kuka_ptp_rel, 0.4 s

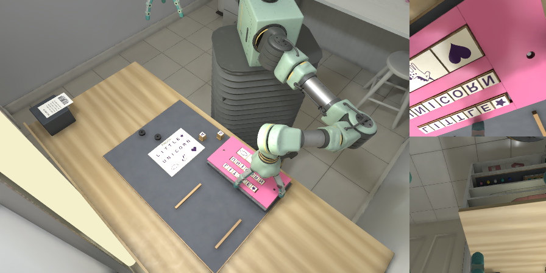R joints 111 36 -78 107 -117 136 115, 423 -158 236, 0 0 -100, 0 100 0, 142, tips 0 -82 147, 71 41 147, -71 41 147. L joints 104 121 -90 118 -137 130 80, 156 588 52, 0 -1 -100, -63 77 -1, 142, tips 0 84 144, 75 -43 144, -74 -42 145. Torso joints 258. Base. Camera 383 967 882, -6 -57 -82, -99 13 -1

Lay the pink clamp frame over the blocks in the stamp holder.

L: PTP_REL {A1 1.12, A2 0.34, A3 -2.82, A4 0.06, A5 0.00, A6 -2.27, A7 1.21}
L: GRIP(139.8)
